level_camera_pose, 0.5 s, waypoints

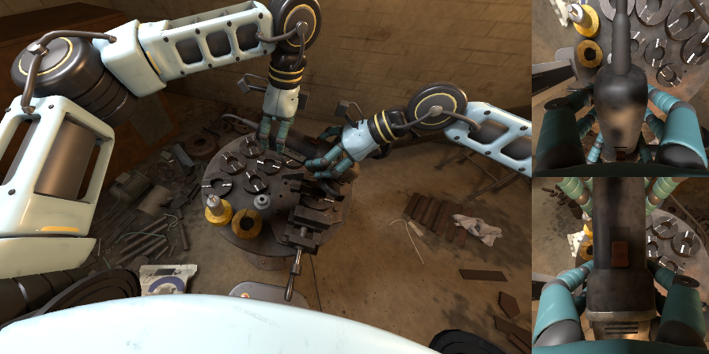R 127 329 297, -62 76 19, 32 2 95, 55, tips 19 -36 130, 19 35 131, -19 41 131, -19 -41 131. L 27 295 330, -5 100 -2, 31 3 95, 48, tips 19 32 131, 19 -32 131, -19 -34 131, -19 35 131. Base. Head 9 54. Camera 1335, 0 81 59, 100 0 0
R532582324438576519532502595055t500500500i500500500m500500500r500500500 L507574332495600498531503595048t500500500i500500500m500500500r500500500 B500500500 E500500

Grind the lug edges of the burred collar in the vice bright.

R537583330451581533557500582040t500526493i502459485m502456487r502543488 L514577345502600497556501583033t499473492i501541482m501542483r501458484
